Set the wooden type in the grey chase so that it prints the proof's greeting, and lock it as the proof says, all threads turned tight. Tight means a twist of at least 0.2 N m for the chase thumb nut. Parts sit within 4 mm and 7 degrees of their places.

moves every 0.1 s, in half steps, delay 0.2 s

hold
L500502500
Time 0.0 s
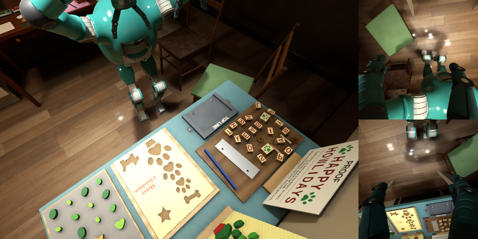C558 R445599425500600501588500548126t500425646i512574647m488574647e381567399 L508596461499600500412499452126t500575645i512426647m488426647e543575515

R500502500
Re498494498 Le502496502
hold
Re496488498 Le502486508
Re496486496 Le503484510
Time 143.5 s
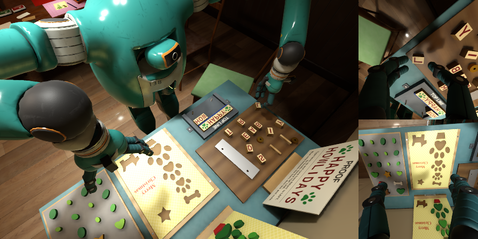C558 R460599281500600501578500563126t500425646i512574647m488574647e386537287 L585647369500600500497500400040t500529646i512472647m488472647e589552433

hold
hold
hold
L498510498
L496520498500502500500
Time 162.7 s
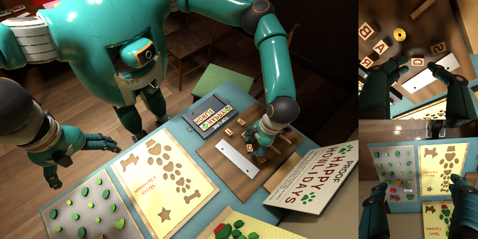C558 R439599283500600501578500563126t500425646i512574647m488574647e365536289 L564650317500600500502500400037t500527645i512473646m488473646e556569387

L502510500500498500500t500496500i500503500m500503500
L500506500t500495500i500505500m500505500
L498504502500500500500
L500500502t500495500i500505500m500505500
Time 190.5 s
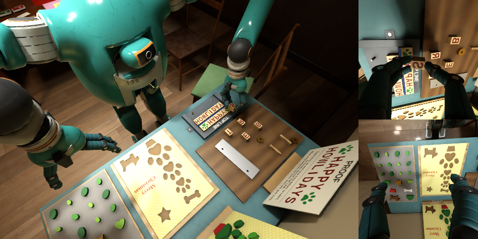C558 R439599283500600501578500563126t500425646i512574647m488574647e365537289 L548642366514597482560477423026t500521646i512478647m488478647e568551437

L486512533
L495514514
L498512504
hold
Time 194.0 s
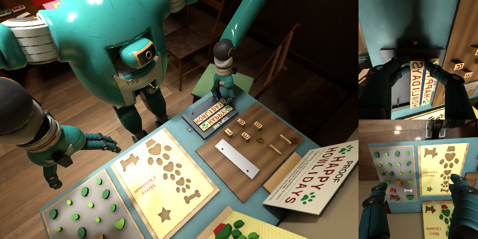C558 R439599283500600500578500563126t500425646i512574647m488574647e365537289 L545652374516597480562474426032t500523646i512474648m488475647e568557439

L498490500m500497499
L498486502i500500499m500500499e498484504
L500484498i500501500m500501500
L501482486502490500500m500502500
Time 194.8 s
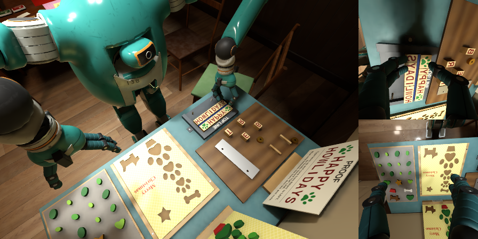C558 R439599283500600500578500563126t500425646i512574647m488574647e365537289 L546646369518597484571476434041t500530646i512471647m488472646e568554431

L511492365505404514500e477516365
L511496359503400516500e467526372
L511502363501400516500
L513500365497402514500
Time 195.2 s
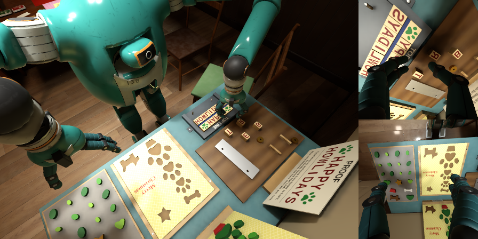C558 R439599283500600500578500563126t500425646i512574647m488574647e365537288 L548644342513599499599487491041t500530646i512472647m488472646e564558403

L514506377493408512500
L511510407492430506500
L509514439494454504500
L507516474496478500500
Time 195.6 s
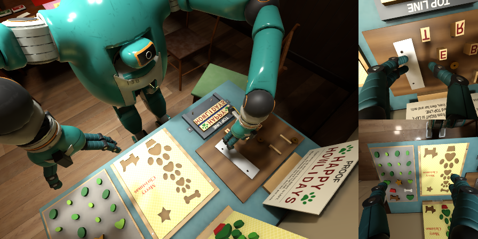C558 R439599283500600500578500563126t500425646i512574647m488574647e365537289 L549644317502600502586497551041t500530646i512472647m488472646e556565386

L506514494
L504508500
L502504500500500500500
hold
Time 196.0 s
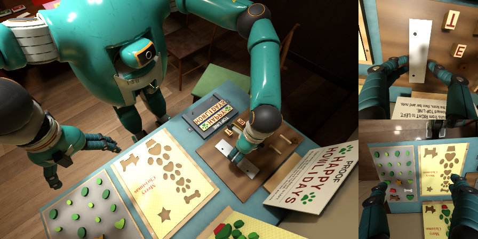C558 R439599283500600500578500563126t500425646i512574647m488574647e365537289 L550647309500600500573500569041t500530646i512472647m488472646e551569380

hold
hold
L500514500t500503500i500497500m500497500
L500528498500502500500
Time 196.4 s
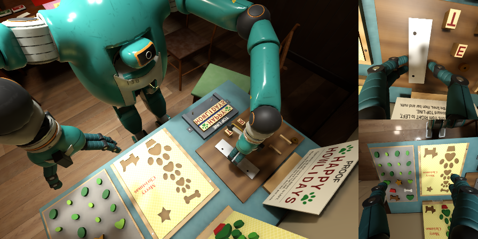C558 R439599283500600501578500563126t500425646i512574647m488574647e365537289 L550648309500600500573500569041t500530646i512472647m488472646e551569380

L500534498m500497500
L502530498
L500522500
L500514500500498500500t500495500i500504500m500504500
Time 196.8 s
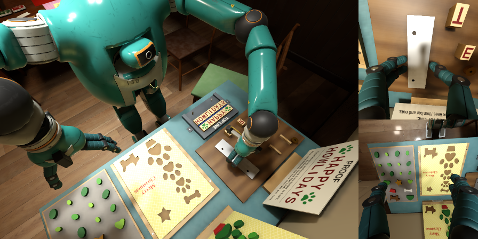C558 R439599283500600501578500563126t500425646i512574647m488574647e365537289 L551653308500600500573500568046t500532646i512469647m488469646e550572379

Lt500494500i500505500
L500502500500500500500t500497500i500505500m500505500
Lt500494498i500504499
Lm500503499
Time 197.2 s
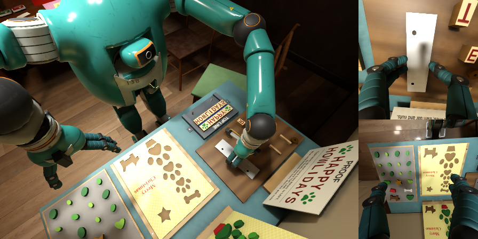C558 R439599283500600500578500563126t500425646i512574647m488574647e365537289 L551655308500600500573500569043t500531646i512471647m488471647e549574379

Lt500492498i500505499m500504499
Lm500505499
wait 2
L500506502t500496499i500505499m500504499
L500508502i500505499
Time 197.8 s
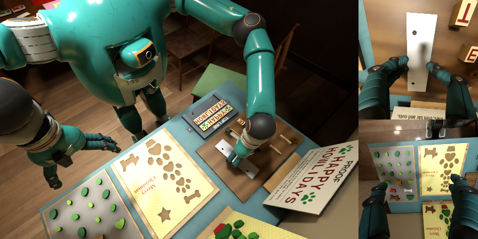C558 R439599283500600501578500563126t500425646i512574647m488574647e365537289 L550655308500600500573500569034t500524644i512473646m488474646e549574379

Lt500495499i500505499m500505499
Lt500494499i500506499
Lt500493499m500505500
Lt500492498i500506499
L500510502t500491498i500507499m500506499
hold
L500508502t500490497i500508498m500507498
L502496502
L502482502t500488496i500509498m500509498
L502462500
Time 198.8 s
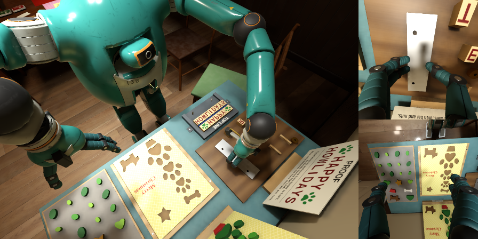C558 R439599283500600501578500563126t500425646i512574647m488574647e365537289 L550655308500600500573500569032t500524645i512475646m488475646e549574379

L500450500498502500500t500486495i500511497m500510497
L495456510500510500500
L489470523502518498500t500485495i500512497m500511497
L480480543502536496500t500484494i500513496m500512496
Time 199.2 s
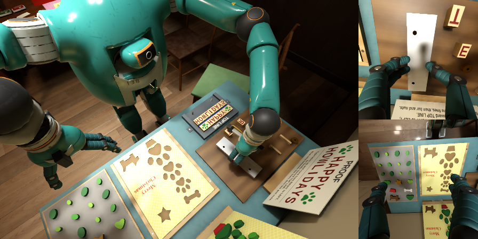C558 R439599283500600500578500563126t500425646i512574647m488574647e365537289 L551647309500600500574500567031t500524645i512475646m488475646e552568381

L471486566504554496500
L464488584504570494500t500482493i500514495m500513496
L459492594504580492500
L457496598502582492500t500481492i500515495m500515495e529468565
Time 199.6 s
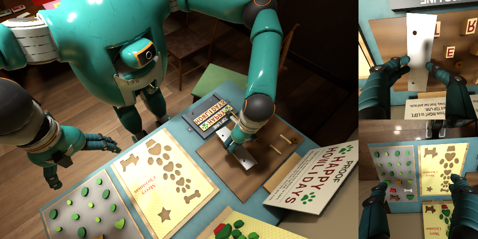C558 R439599283500600501578500563126t500425646i512574647m488574647e365537289 L546643320504600501591496541031t500524645i512475646m488475646e558562391

L457498598502580494500e525472563
L457500598500580494500t500479492i500516495m500516495e521478563
L455506600500582492500e519484563
L457506598498580492500e517488563
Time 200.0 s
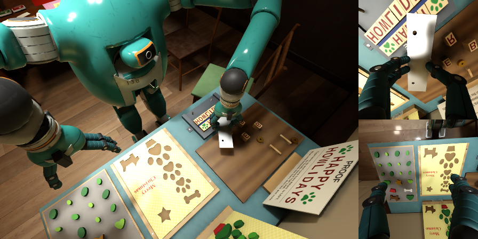C558 R439599283500600501578500563126t500425646i512574647m488574647e365537289 L537643341510599497598490481031t500524645i512475646m488475646e564556405

L461508592498574494500e515494561
L468510570498556498500e511500550
L480510543498536498500e506502532
L491512520498518500500e501506512
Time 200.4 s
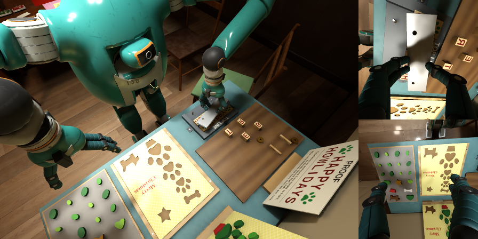C558 R439599283500600501578500563126t500425646i512574647m488574647e365537289 L528644361512599488570483431031t500523645i512475646m488475646e567555418

L496514506
L500508500
L500502500502498500500
hold
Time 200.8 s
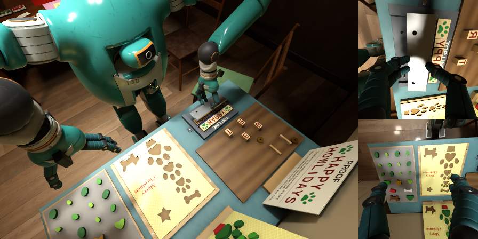C558 R439599283500600501578500563126t500425646i512574647m488574647e365537289 L526647365511598486562482423031t500523645i512475646m488475646e568556420

L500500500
hold
hold
hold
L492502508
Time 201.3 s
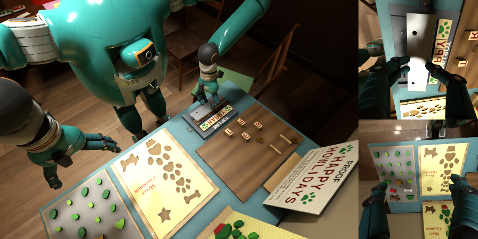C558 R439599283500600500578500563126t500425646i512574647m488574647e365537289 L527647365511599487562483424031t500523645i512475646m488475646e568556419

L485506519
L483508521
L485506517
L489506513
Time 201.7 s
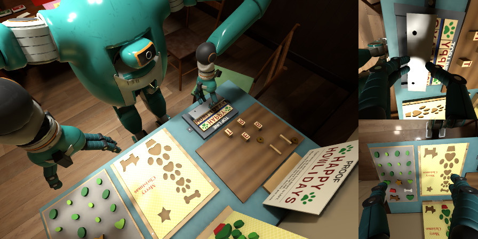C558 R439599283500600501578500563126t500425646i512574647m488574647e365537289 L524649368511599487562483424031t500523645i512475646m488475646e568558419

L494506508
L496504504
L498502500
L500504500
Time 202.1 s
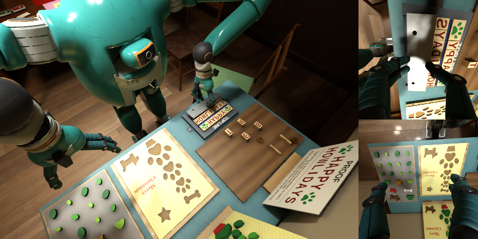C558 R439599283500600501578500563126t500425646i512574647m488574647e365537289 L523650370511599487562483424031t500523645i512475646m488475646e568559419

L502504500
L500504500
L500506500
hold
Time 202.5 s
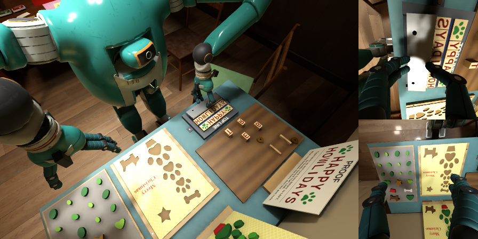C558 R439599283500600500578500563126t500425646i512574647m488574647e365537289 L523651370511599487562483424031t500523645i512475646m488475646e568560419

hold
hold
L500502500496500498500
L500506500
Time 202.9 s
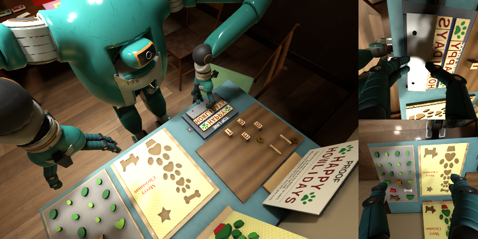C558 R439599283500600501578500563126t500425646i512574647m488574647e365537289 L523652370511599487562483424031t500523645i512475646m488475646e568561419

L498506500496498498500
L498504500496500496500
L500504502
hold
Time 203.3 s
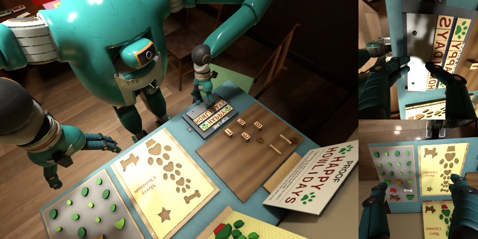C558 R439599283500600501578500563126t500425646i512574647m488574647e365537289 L523653370512598484562480424031t500524645i512475646m488475646e568562419

hold
L500500500
hold
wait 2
Lt500486495i500512497m500511497
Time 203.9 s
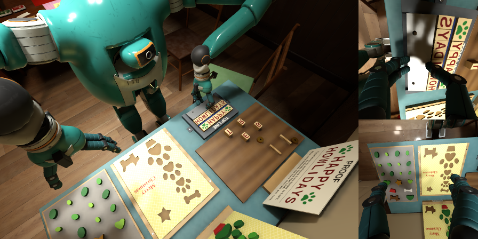C558 R439599283500600501578500563126t500425646i512574647m488574647e365537289 L523654370513598483562479424031t500524645i512475646m488475646e568563419

Lt500498499i500502499m500502499
Lt500506500i500496500m500496500
Lt500508501i500495500m500495501
L500500500
Lt500503501
Lm500499500
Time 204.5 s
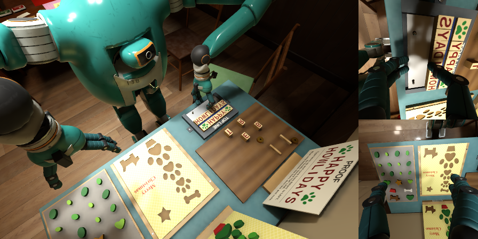C558 R439599283500600500578500563126t500425646i512574647m488574647e365537289 L523653370513598483562479424040t500529645i512472646m488472646e568563419

hold
L500492500506500504500e498482498
L500484500510500507500e498472498
L500480500506500506500e498476504
L500482500t500495500i500504500m500505500e500484506
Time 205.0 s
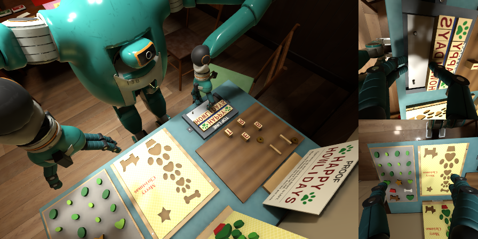C558 R439599283500600501578500563126t500425646i512574647m488574647e365537289 L523653370512598485562481424043t500531646i512471646m488470647e568562419

L512476491500508502500t500494500
L527476481502522502500i500504500m500505500
L552480461504542502500t500497499m500502499e497460512
L573484444506558502500t500499500m500502500e494462502
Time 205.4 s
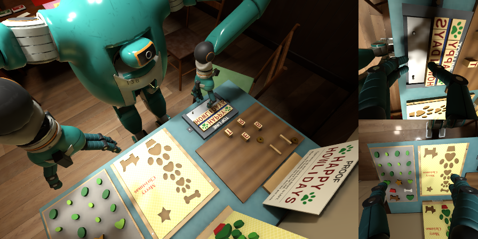C558 R439599283500600501578500563126t500425646i512574647m488574647e365536289 L523648369509599488561485422037t500527646i512473646m488474647e568557420

L585488435506566502500i500502500m500501500e496478494
L585492433506570500500e497494484
L585496433506572500500e496506470
L587498431506574500500
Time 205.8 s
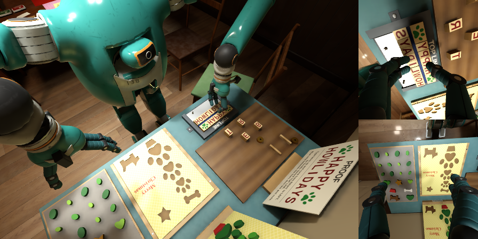C558 R439599283500600501578500563126t500425646i512574647m488574647e365537288 L540644357502599490521490403032t500525646i512476646m488476647e567550420

L589502431506576498500
L592502429506576496500
L594504425506578496500
L590506429506576496500
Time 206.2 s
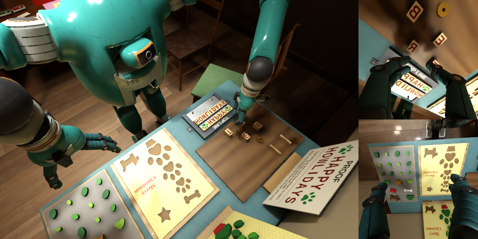C558 R439599283500600500578500563126t500425646i512574647m488574647e365537289 L556644344498600495473494404031t500525646i512477646m488476647e566553413

L571510446504560494500
L548512465500540494500
L525514483500520496500
L508512496
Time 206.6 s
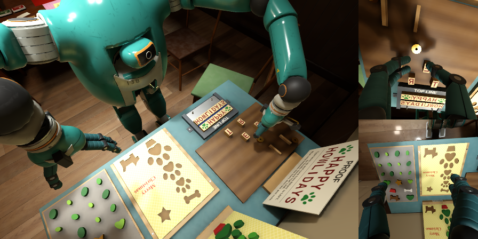C558 R439599283500600500578500563126t500425646i512574647m488574647e365537289 L575645328499600500426499433031t500525646i512477646m488476647e561564396

L500508500
hold
L500502500
hold
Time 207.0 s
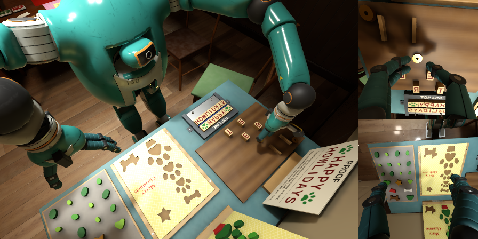C558 R439599283500600500578500563126t500425646i512574647m488574647e365537289 L577647327500600500423500437031t500525646i512477646m488476647e561565395

hold
hold
L500514502500502500500
L500530504
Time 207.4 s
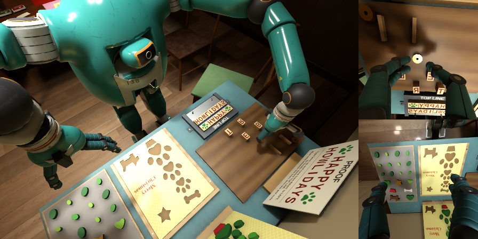C558 R439599283500600501578500563126t500425646i512574647m488574647e365537289 L577648327500600500423500437031t500525646i512477646m488476647e561565395

L500536502
L500532500
L500524500500498500500
L500514500t500495500i500503500m500504500
